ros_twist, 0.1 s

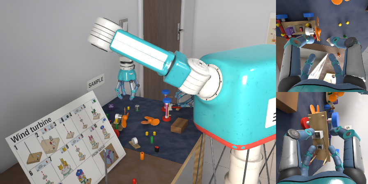R 439 8 91, 25 91 -33, 86 -5 50, 48, tips 0 -31 123, 31 0 123, 0 31 123, -31 0 123. L 418 322 198, 0 0 -100, 0 -100 0, 49, tips 0 31 123, 31 0 123, 0 -32 123, -31 0 124. Base. Camera -645 873 689, 81 -46 -37, -50 -87 -1

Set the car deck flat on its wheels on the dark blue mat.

right_twist: {linear: {x: -0.003, y: -0.010, z: -0.026}, angular: {x: 0.37, y: 0.45, z: -0.41}}
right_gripper: {position: 0.048}
right_thumb: {thumb_x: 0.000, thumb_y: 0.000, thumb_z: 0.000}
right_index: {index_x: 0.000, index_y: 0.000, index_z: 0.000}
right_middle: {middle_x: 0.000, middle_y: 0.000, middle_z: 0.000}
right_ring: {ring_x: 0.000, ring_y: 0.000, ring_z: 0.000}
left_twist: {linear: {x: 0.000, y: 0.000, z: 0.000}, angular: {x: 0.00, y: 0.00, z: 0.00}}
left_gripper: {position: 0.049}
left_thumb: {thumb_x: 0.000, thumb_y: 0.000, thumb_z: 0.000}
left_index: {index_x: 0.000, index_y: 0.000, index_z: 0.000}
left_middle: {middle_x: 0.000, middle_y: 0.000, middle_z: 0.000}
left_ring: {ring_x: 0.000, ring_y: 0.000, ring_z: 0.000}
cmd_vel: {linear: {x: 0.000, y: 0.000}, angular: {z: 0.00}}
